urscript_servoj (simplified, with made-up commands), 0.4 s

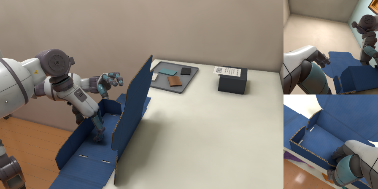R joints 80 -6 -88 91 42 -89 67, 474 355 844, -27 -15 -95, 84 44 -31, 44, tips 25 64 147, 30 130 153, 4 127 154. L joints 4 -1 59 96 130 -69 -88, 385 552 839, 93 -28 -23, -29 -18 -94, 119, tips 21 14 152, 30 -130 154, 5 -131 154. Torso joints 497. Base. Camera 1113 106 1370, -65 54 -53, 66 75 -5
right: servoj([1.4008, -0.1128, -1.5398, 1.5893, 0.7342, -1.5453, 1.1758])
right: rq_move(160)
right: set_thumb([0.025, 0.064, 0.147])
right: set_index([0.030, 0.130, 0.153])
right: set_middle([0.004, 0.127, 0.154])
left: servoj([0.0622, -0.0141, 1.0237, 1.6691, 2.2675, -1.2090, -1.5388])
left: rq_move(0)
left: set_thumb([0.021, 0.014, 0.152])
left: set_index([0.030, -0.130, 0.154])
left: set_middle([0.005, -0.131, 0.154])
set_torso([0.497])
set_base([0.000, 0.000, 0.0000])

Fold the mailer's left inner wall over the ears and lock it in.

right: servoj([1.3886, -0.1208, -1.5326, 1.5437, 0.7846, -1.5531, 1.1495])
right: rq_move(191)
right: set_thumb([0.026, 0.069, 0.145])
right: set_middle([0.003, 0.123, 0.157])
left: servoj([0.0854, 0.0412, 1.0060, 1.6802, 2.2704, -1.1667, -1.4478])
left: set_index([0.030, -0.129, 0.154])
left: set_middle([0.005, -0.130, 0.154])
set_torso([0.496])
set_base([0.000, 0.000, 0.0001])
